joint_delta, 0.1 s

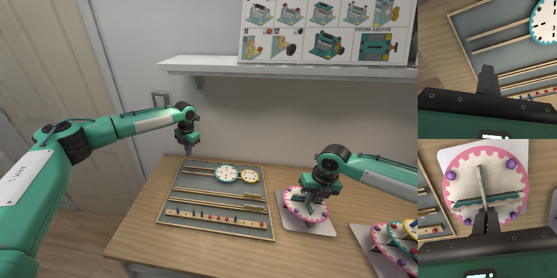R joints 84 56 -92 107 85 -85 -129, 562 -299 94, 0 0 -100, 0 -100 0, 3. L joints 92 31 -93 76 92 -88 17, 704 196 149, -1 -1 -100, -46 -89 1, 0. Torso joints 664. Base. Camera 144 13 615, 82 13 -55, 15 -99 0

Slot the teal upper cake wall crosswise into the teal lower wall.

R500499500500501500500515 L500500500500500500500501 B500500500
